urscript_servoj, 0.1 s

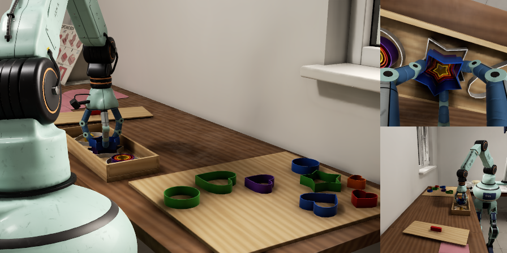R joints 39 38 96 6 42 -26, 393 -334 895, -2 0 -100, 96 -29 -2, 60, tips 0 -40 147, 32 19 147, -32 19 146. Torso joints 291. Base. Camera -955 249 1325, 81 -53 -26, -54 -84 0
servoj([0.6796, 0.6601, 1.6813, 0.0973, 0.7301, -0.4602])
rq_move(148)
set_thumb([0.000, -0.040, 0.147])
set_index([0.032, 0.019, 0.147])
set_middle([-0.032, 0.019, 0.146])
set_torso([0.291])
set_base([0.000, 0.000, 0.0000])

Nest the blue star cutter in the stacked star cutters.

servoj([0.6779, 0.6703, 1.6825, 0.0988, 0.7179, -0.4556])
rq_move(176)
set_thumb([0.000, -0.032, 0.145])
set_index([0.027, 0.013, 0.145])
set_middle([-0.030, 0.015, 0.146])
